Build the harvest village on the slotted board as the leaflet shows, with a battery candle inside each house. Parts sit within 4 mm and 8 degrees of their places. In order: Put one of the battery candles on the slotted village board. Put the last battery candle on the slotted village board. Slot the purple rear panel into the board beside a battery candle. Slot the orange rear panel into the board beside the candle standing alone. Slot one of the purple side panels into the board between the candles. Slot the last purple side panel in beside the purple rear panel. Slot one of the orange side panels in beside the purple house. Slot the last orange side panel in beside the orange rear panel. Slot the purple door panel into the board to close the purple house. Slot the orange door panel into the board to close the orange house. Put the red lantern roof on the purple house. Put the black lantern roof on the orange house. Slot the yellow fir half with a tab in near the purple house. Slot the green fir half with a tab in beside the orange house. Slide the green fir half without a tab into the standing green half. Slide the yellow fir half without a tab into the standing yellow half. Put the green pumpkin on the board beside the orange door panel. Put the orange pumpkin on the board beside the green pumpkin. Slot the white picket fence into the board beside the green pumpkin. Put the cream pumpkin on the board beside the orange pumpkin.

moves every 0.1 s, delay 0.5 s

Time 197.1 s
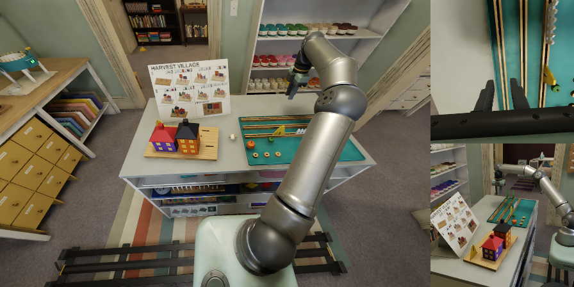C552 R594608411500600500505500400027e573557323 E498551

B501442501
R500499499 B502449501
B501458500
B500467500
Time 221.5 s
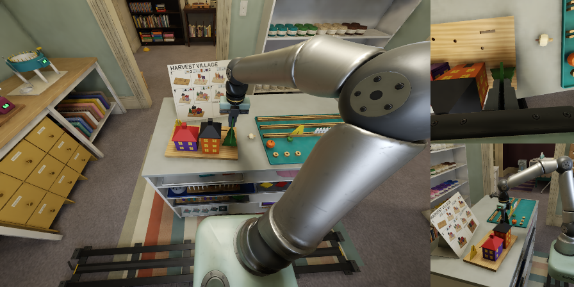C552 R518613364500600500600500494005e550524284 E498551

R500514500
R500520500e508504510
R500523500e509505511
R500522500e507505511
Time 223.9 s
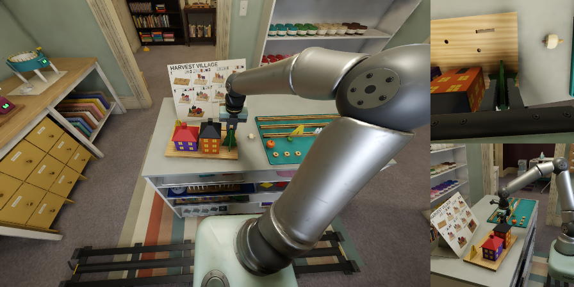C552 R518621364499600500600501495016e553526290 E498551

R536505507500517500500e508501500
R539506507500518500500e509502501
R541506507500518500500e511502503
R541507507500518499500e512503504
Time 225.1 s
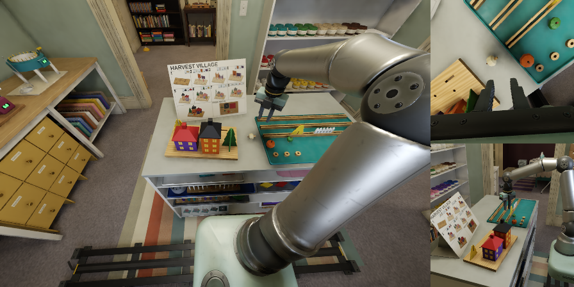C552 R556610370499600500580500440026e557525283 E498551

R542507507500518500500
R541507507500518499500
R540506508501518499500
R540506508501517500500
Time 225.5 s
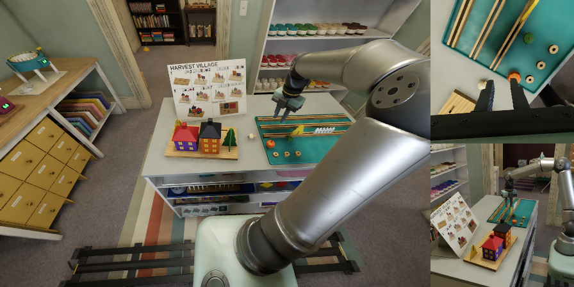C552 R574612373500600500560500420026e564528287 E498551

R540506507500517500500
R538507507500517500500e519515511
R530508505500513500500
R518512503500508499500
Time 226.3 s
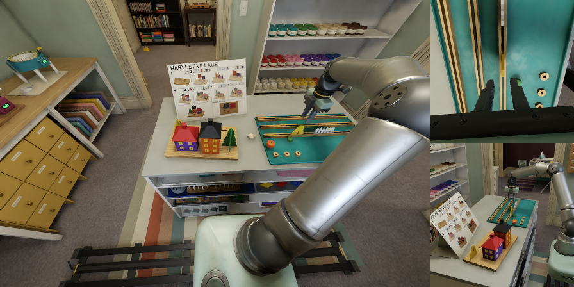C552 R609618380499600500511500401026e579538296 E498551

hold
R500511498
R500524497501500499500
R500531498
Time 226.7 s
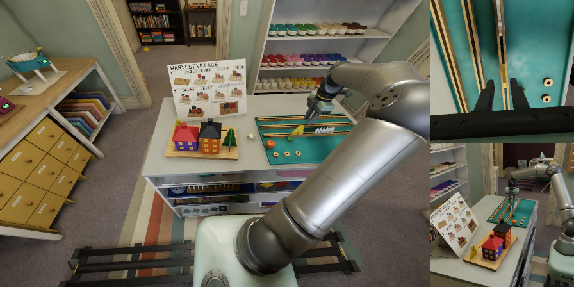C552 R613622380499600500505500400026e582541298 E498551

R499532499
R500529500
R500521500
R500510500e506505501
Re504503499
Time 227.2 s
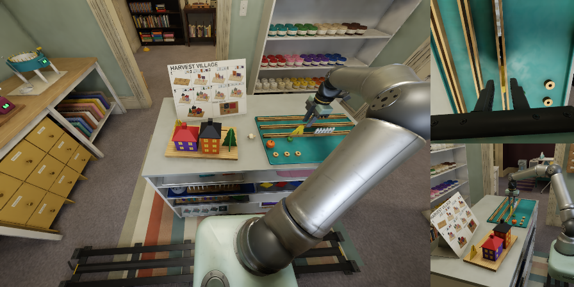C552 R613627379500600500505500400026e583541298 E498551

R501500500
hold
R500500500500500500474
hold
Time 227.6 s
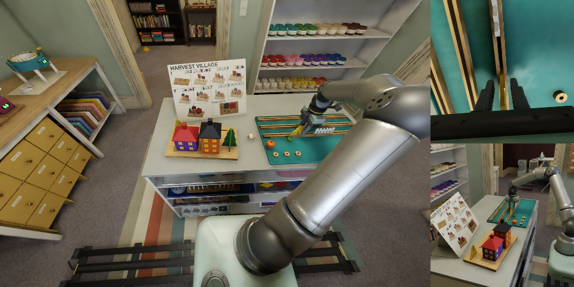C552 R613639379500600501506501400026e585544301 E498551

hold
hold
hold
hold
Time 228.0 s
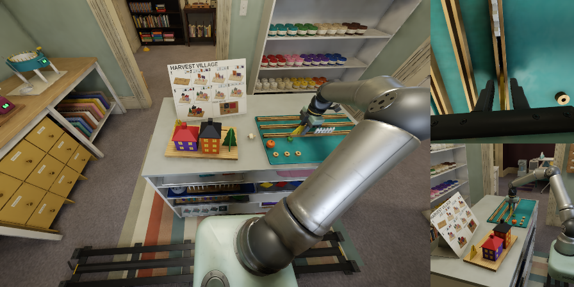C552 R613640379500600501505501400026e586545300 E498551

R500483500
R498468500500499500500
R490468501500497500500
R481478502500495500500
R469486502499492500500
R458491502500489500500
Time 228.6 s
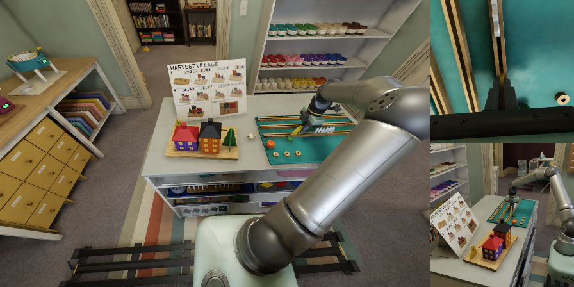C552 R613640379500600501505501400005e586545300 E498551

R451493503500488501500e485489496
R448493503500487501500e486491497
R448494504500486500500e484492499
R447493503499486500500e483493500
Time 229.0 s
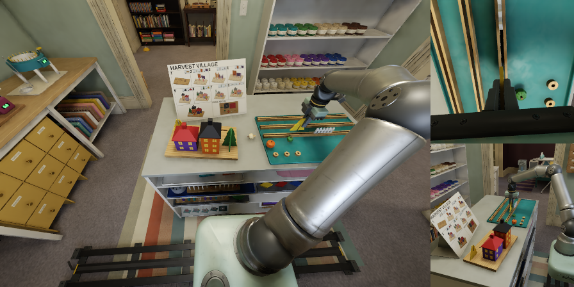C552 R608627380501600501510501400005e581540298 E498551

R447493503499486500500e484494501
R447493503500486501500
R448493504500486501500
R448493504500486500500
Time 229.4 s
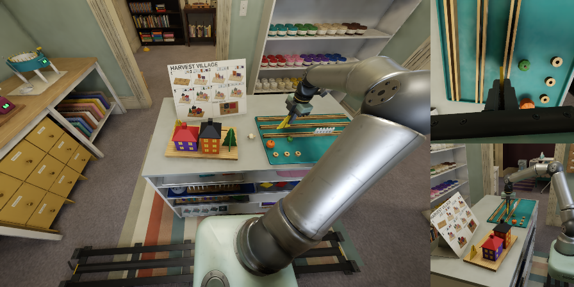C552 R588624381500600501528501404005e574535296 E498551

R447493504500487500500
R447493503500487500500e489500508
R448493503500486500500e490502510
R448493504500486501500e489503512
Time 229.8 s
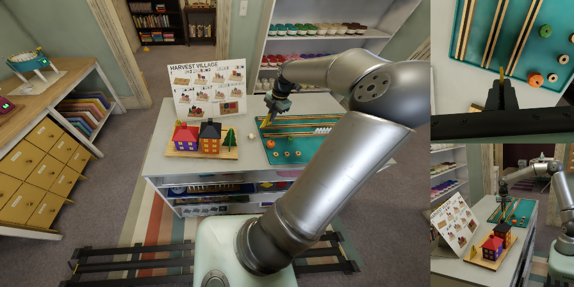C552 R564621382500600500548500412005e566533297 E498551

R447493504500486501500e487505514
R447494503500486500500e486506516
R447493503500486500500e485507517
R448493503500487500500e484508519
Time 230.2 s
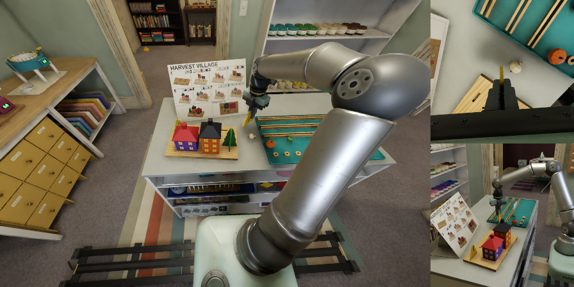C552 R541618384500600500565500424005e560532300 E498551

R447493504500487500500e482510520
R447493504500486500500e480512521
R447494503500486500500e478513521
R447493503500486501500e475514520
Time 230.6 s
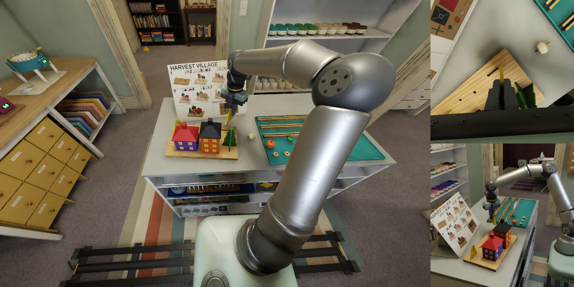C552 R517615386500600500580500440005e554534306 E498551

R447493504501486501500e472516520
R448494504501487500500e469517520
R449494503500487500500e466518518
R452495503500487500500e465519516
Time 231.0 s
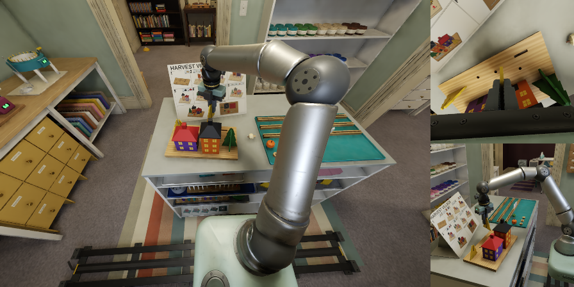C552 R494611387500600500591500458005e546538315 E498551

R464500502500490500500e473517511
R477507502500494500500
R489514501
R497519500
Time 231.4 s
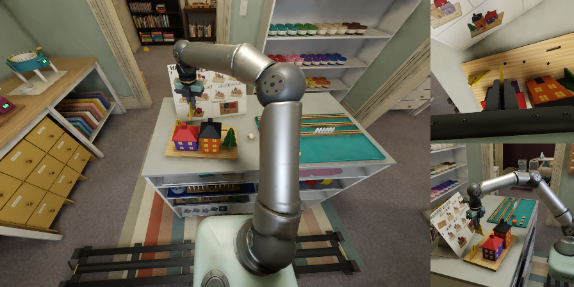C552 R470608389500600500598500478005e533545324 E498551

R501513500
hold
hold
hold
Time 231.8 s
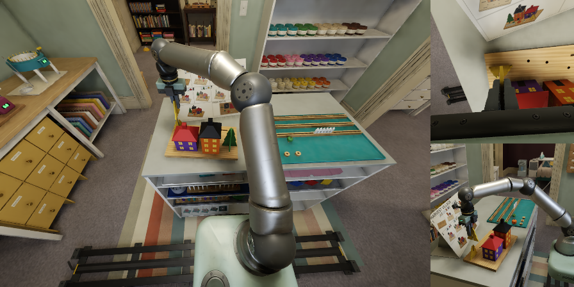C552 R454608390500600500600500494005e521553330 E498551

hold
R500504500
R500509501
R500514501
R499517500
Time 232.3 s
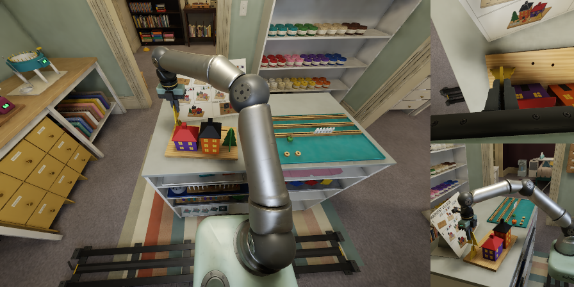C552 R453614390500600500600500494005e521554331 E498551

R500517500
R500516500
R500512500
R500508500
R500504500
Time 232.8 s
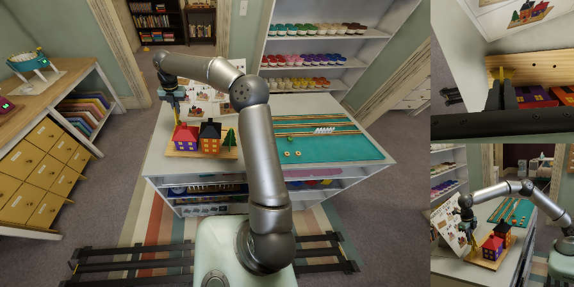C552 R453617390500600500600500494005e521555331 E498551

hold
hold
R500502499
R500507499
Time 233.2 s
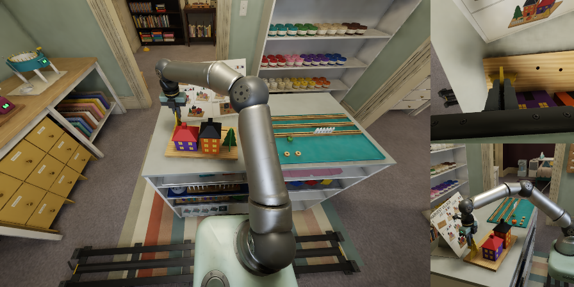C552 R453624390500600500600500494005e522556332 E498551

R500514500e504505505
R500519501
R501521500
R500519499
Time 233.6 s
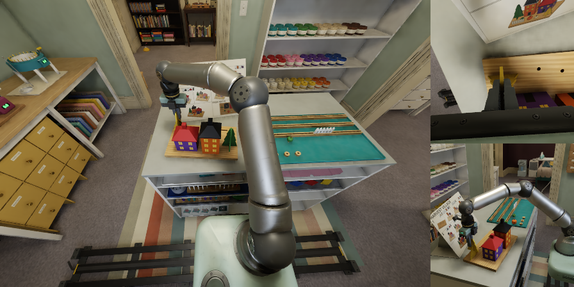C552 R453625390500600500600500494005e522556332 E498551

R500512500
hold
hold
R500500500500499500511
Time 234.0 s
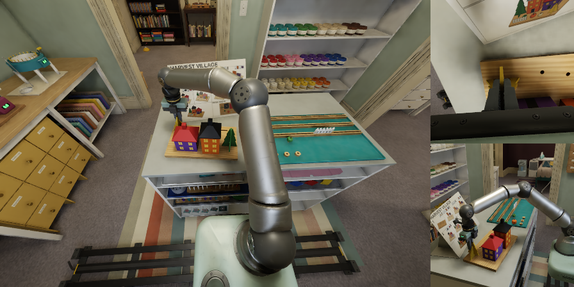C552 R453632390500600500600500494005e522558334 E498551

hold
R500498500
R500484500
R500468500
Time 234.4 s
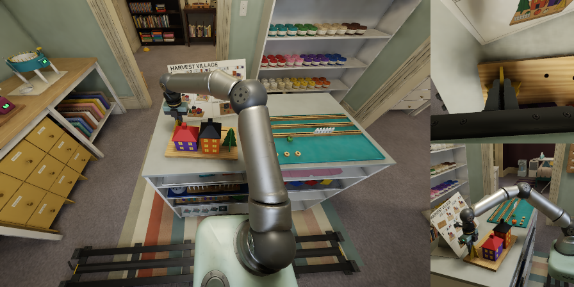C552 R453636390500600500600500494005e522559335 E498551

R502457500
R507455499500501500536e504488490
R522464497499502501500e517486490
R537478495497503501500e528483489
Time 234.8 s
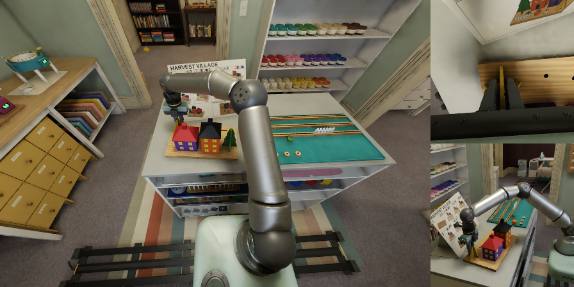C552 R453635390500600500600500495016e523559335 E498551

R546493494496504501500e534483488
R548503493496505501500e535485487
R550507494496505501500e534488487
R551507494496504501500e533489486
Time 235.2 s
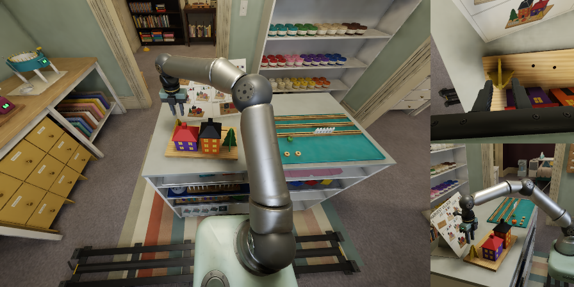C552 R456617389500600500600500494047e523554331 E498551

R550507494496504500500e531491485
R550507493497504500500e528492485
R550507494497504501500e527493485
R550506494496505501500e526495485
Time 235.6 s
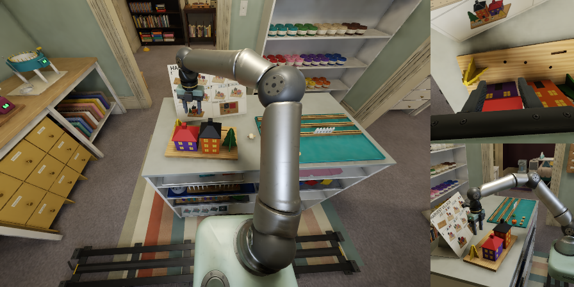C552 R476614387498600495599501487052e537547325 E498551

R550507494496505501500e524496486
R549507493496504501500e522497486
R550506493496504500500e522498487
R550507494496504500500e521500488
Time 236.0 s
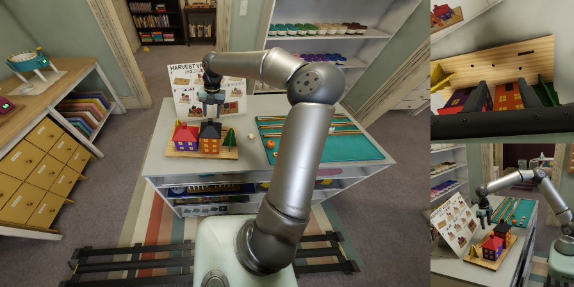C552 R498618384496599490598502481052e551542319 E498551

R550507494497504501500e520501489
R549507494497504501500e520502490
R549507494496505501500e520503492
R550507494496505501500e519505493
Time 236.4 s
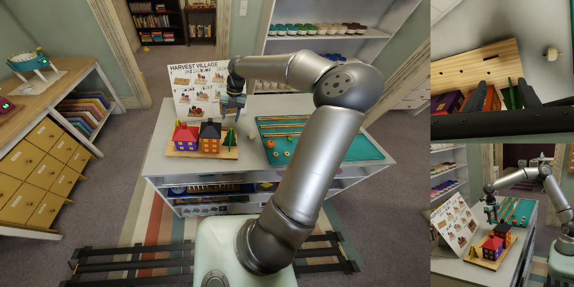C552 R521620381494599485597502474052e562540312 E498551

R550507493497504500500e519506493
R550507493497504500500
R550507494496504501500
R549507494496504501500
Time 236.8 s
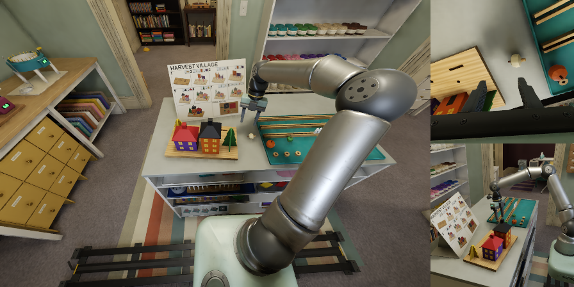C552 R543624378491598481595502468052e571540307 E498551

R549507494497504501500
R549507494497504500500e520513498
R546506494497504500500
R540506495497504501500
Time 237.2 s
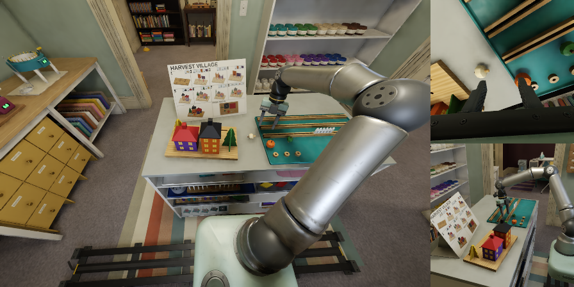C552 R565627375488596476592502461052e580543304 E498551

R526509497
R513512498499501500500
R504508499
R501503500
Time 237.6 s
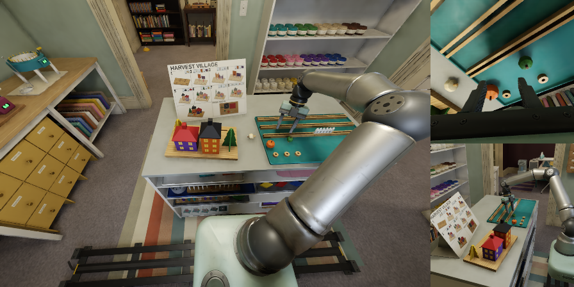C552 R587630372485595472589501455052e588548302 E498551

hold
hold
R498510496500498499490
R496520492499496499500
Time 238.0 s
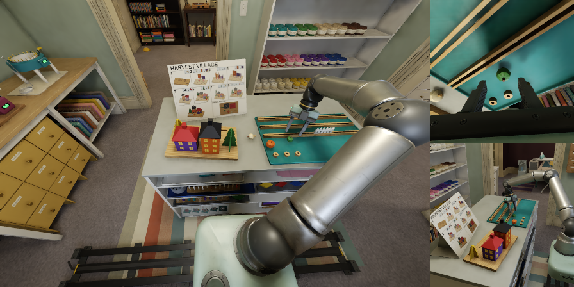C552 R597634371483594470588501452052e593552303 E498551

R496521492
R498517494e505504498
R499510497
hold
hold
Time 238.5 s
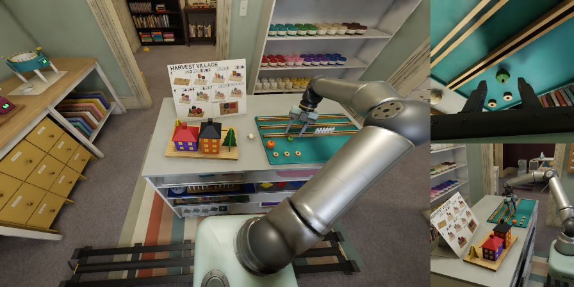C552 R597636370484594470588500453042e593553303 E498551

hold
R500500500500500500460
R500500500500500500460
R500500500500500500471
